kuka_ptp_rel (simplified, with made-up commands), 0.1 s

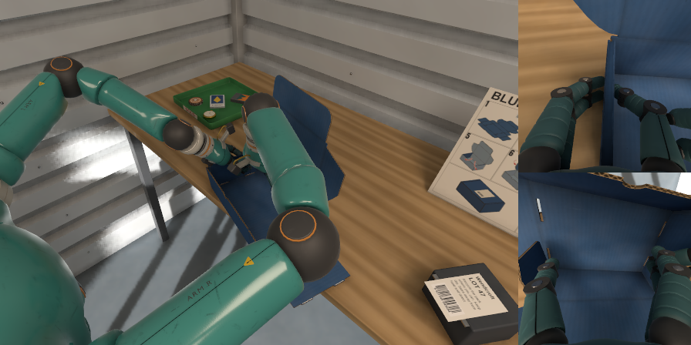R joints 133 45 -82 78 102 -84 -26, 600 -16 879, 11 12 -99, 3 99 12, 126, tips 0 -76 145, 12 74 147, -12 71 148. L joints 133 66 -103 111 -130 52 -8, 661 110 842, 72 -16 -68, -22 -97 -1, 5, tips 0 15 144, 12 -6 145, -12 -7 146. Torso joints 305. Base. Camera 198 -435 1424, 52 55 -65, 73 -69 0

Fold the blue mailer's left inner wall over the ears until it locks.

R: PTP_REL {A1 0.37, A2 0.41, A3 0.47, A4 0.02, A5 0.28, A6 -0.89, A7 -2.08}
R: SET_thumb({thumb_x 0.0, thumb_y 1.0, thumb_z -0.6})
R: SET_middle({middle_x 0.0, middle_y 1.3, middle_z -0.9})
L: GRIP(0.0)
